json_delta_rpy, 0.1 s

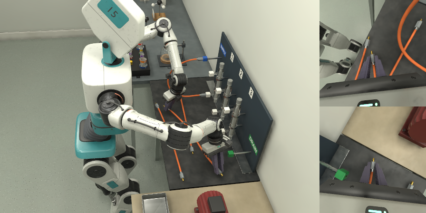R 530 -327 36, 16 -27 -95, -94 -34 -6, 17. L 358 139 35, -17 25 -95, 82 57 0, 17. Base. Camera 82 -1235 1300, 12 73 -67, 99 -14 3

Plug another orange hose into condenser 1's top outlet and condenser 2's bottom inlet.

{"right": {"position": {"x": -1.9, "y": 1.3, "z": 18.0}, "rotation": {"roll": 0.8, "pitch": -0.4, "yaw": 1.8}, "grip": 0.00}, "left": {"position": {"x": -0.8, "y": -1.1, "z": 18.5}, "rotation": {"roll": -0.1, "pitch": -0.2, "yaw": -4.1}, "grip": 0.00}}
